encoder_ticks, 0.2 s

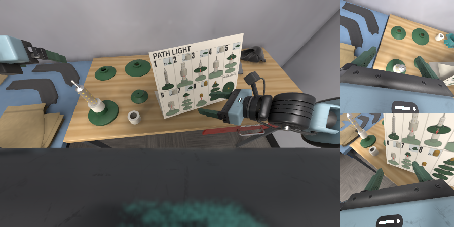R joints 82 71 -71 144 -130 38 29, 410 -138 976, 50 67 -55, 80 -60 0, 80. L joints 129 85 -87 133 -115 77 59, 480 394 1097, 70 10 -71, 15 -99 1, 110. Torso joints 426. Base. Head 0 60. Camera 170 1 1317, 50 0 -87, 0 -100 0
2980,2858,1237,3683,565,2480,2383,80,3516,3010,1056,3558,737,2924,2719,110,426,0,0,2048,2048,2734

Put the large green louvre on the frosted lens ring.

2980,2857,1237,3683,565,2482,2384,80,3515,3011,1055,3558,737,2923,2718,110,426,9,-34,2049,2048,2733
